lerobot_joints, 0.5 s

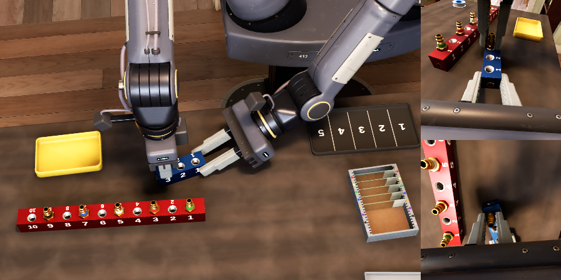R joints 20 27 1 96 -24 53 82, 454 -373 47, 0 0 -100, -100 -6 0, 16. L joints -37 70 3 93 138 31 5, 432 -305 19, 24 -88 -41, -96 -27 0, 30. Torso joints 462. Camera 1127 -317 1074, -57 2 -82, 9 100 -3
{"right_j1.pos": 19.5, "right_j2.pos": 26.7, "right_j3.pos": 1.0, "right_j4.pos": 96.2, "right_j5.pos": -24.4, "right_j6.pos": 52.7, "right_j7.pos": 82.2, "right_grip.pos": 14, "left_j1.pos": -37.4, "left_j2.pos": 70.2, "left_j3.pos": 3.2, "left_j4.pos": 92.6, "left_j5.pos": 137.6, "left_j6.pos": 31.0, "left_j7.pos": 5.4, "left_grip.pos": 27, "t1.pos": 462.5}

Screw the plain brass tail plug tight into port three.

{"right_j1.pos": 16.5, "right_j2.pos": 27.0, "right_j3.pos": -3.0, "right_j4.pos": 95.9, "right_j5.pos": -22.5, "right_j6.pos": 52.5, "right_j7.pos": 97.4, "right_grip.pos": 28, "left_j1.pos": -37.2, "left_j2.pos": 70.1, "left_j3.pos": 3.3, "left_j4.pos": 92.7, "left_j5.pos": 137.2, "left_j6.pos": 31.1, "left_j7.pos": 5.5, "left_grip.pos": 0, "t1.pos": 462.4}
